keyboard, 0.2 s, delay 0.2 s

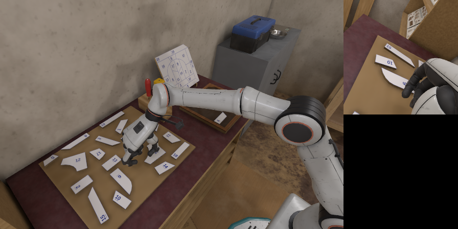R -113 682 475, 3 100 0, -82 2 -57, 28, tips 23 32 155, 23 101 157, 9 62 105, -14 57 94, -31 55 84. Base. Camera 744, 1 67 74, 100 -1 0

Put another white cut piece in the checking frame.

> a29 f11 s23 q5 x1
